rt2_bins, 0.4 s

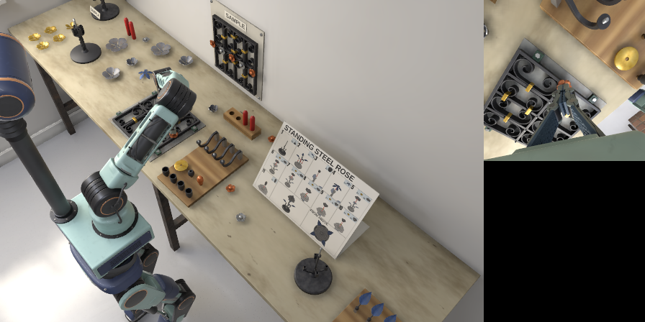R 452 265 67, -1 0 -100, -60 -80 1, 0. Base. Camera -169 -832 1468, 41 45 -80, 73 -68 0

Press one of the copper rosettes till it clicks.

0 128 128 119 128 128 128 255 128 128 128
